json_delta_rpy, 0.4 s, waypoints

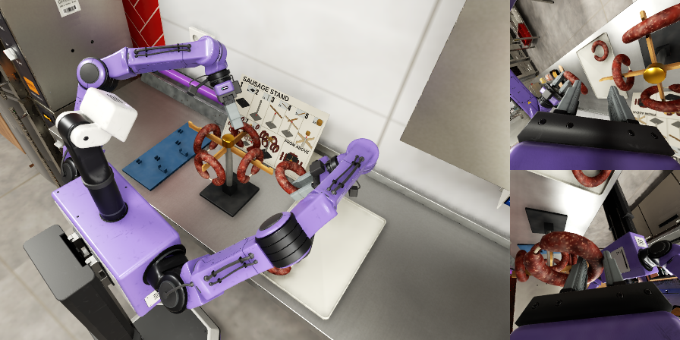R 465 -253 319, -51 50 -69, -75 -66 7, 31. L 462 -9 417, -9 -61 -79, 46 68 -57, 50. Base. Camera -76 -586 1104, 49 45 -75, 70 -71 4

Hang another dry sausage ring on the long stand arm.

{"right": {"position": {"x": -19.4, "y": 23.5, "z": 72.4}, "rotation": {"roll": -0.3, "pitch": 8.6, "yaw": -18.3}, "grip": 0.00}, "left": {"position": {"x": 31.5, "y": -47.2, "z": 21.2}, "rotation": {"roll": -4.3, "pitch": 11.5, "yaw": 14.8}}, "base": {"forward": 0.2, "left": 0.0, "turn_left": 0.0}}
